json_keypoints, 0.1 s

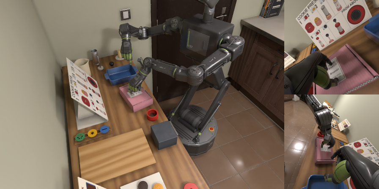R 440 -291 190, 1 11 -99, 66 74 9, 35, tips 15 12 125, 15 82 125, 6 43 74, -10 40 66, -21 39 60. L 537 -136 69, 2 0 -100, -98 19 -2, 29, tips 15 -16 124, 15 -78 125, 7 -43 74, -10 -40 66, -21 -39 60. Base. Camera 1098 662 942, -45 -58 -68, -76 65 -6
{"right": {"points": [439.3, -305.2, 309.4, 421.7, -311.9, 187.8, 458.3, -271.0, 192.7], "thumb": [15.0, 12.4, 124.5], "index": [15.4, 81.6, 125.3], "middle": [6.4, 43.4, 74.2], "ring": [-9.7, 40.3, 66.0], "little": [-21.5, 39.1, 59.6]}, "left": {"points": [534.6, -135.6, 188.9, 513.1, -131.1, 68.4, 561.6, -140.7, 69.5], "thumb": [14.7, -16.2, 124.2], "index": [14.5, -78.0, 125.1], "middle": [6.5, -43.2, 74.1], "ring": [-9.7, -40.2, 66.0], "little": [-21.3, -38.8, 59.6]}, "base": [0.0, 0.0, 0.000]}

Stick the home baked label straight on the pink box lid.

{"right": {"points": [439.2, -304.9, 309.2, 421.8, -311.7, 187.6, 458.3, -270.8, 192.5], "thumb": [14.8, 12.4, 124.5], "middle": [5.7, 43.5, 74.0], "ring": [-9.7, 40.2, 66.3], "little": [-21.3, 39.0, 59.9]}, "left": {"points": [534.2, -135.1, 186.1, 512.6, -130.4, 65.6, 561.3, -140.1, 66.7], "thumb": [14.8, -16.3, 124.3], "index": [14.5, -78.4, 125.1], "ring": [-9.7, -40.3, 66.2], "little": [-20.9, -39.1, 59.7]}, "base": [0.0, 0.1, 0.000]}
